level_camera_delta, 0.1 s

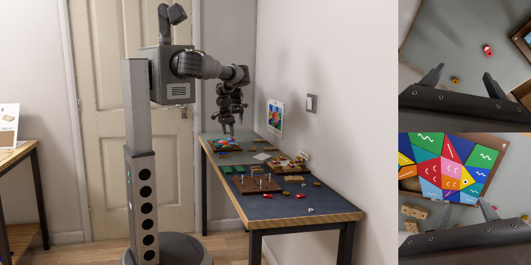R 179 457 1865, 16 98 11, -57 0 82, 64. L 245 434 2068, 0 100 0, -82 0 -58, 90. Base. Camera 527, 0 23 97, 100 1 0

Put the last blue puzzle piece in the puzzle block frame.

R489483456498504504500 L500500500 B500500500
